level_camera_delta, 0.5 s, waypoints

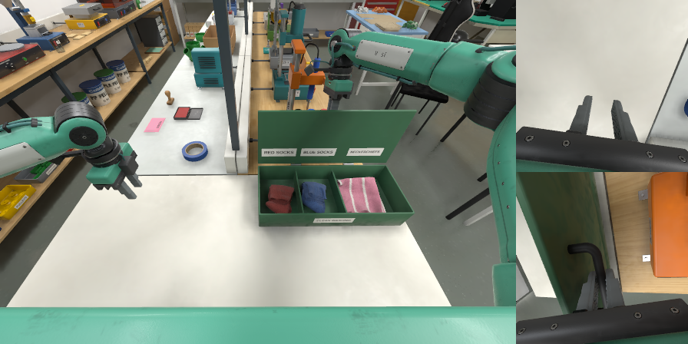R 244 379 572, 0 96 -28, -1 28 96, 12. L -337 435 318, 0 100 1, 0 -1 100, 29. Base. Head 0 49. Camera 632, 0 75 66, 100 0 0

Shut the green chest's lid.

R500498490503500500497 L500500500500500500500 B500500500
